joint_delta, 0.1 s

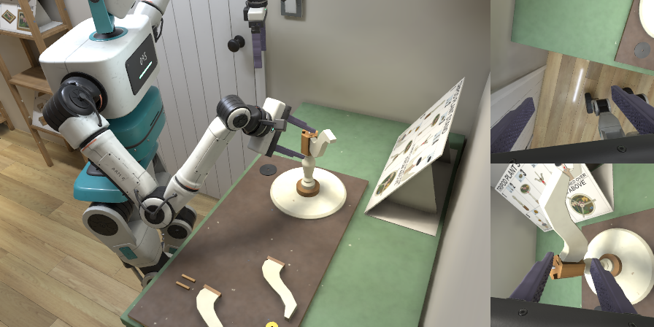R joints 38 16 -12 109 -137 91 -110, 590 -118 1038, 59 49 -65, -36 -56 -75, 61. L joints -30 135 35 102 127 -80 34, 432 297 1098, 0 0 -100, 0 -100 0, 128. Torso joints 384. Base. Camera 598 -972 1652, -15 77 -62, 99 14 -8

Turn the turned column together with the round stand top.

R598506452419544570515500 L501500500499501499499500 T499 B500500500
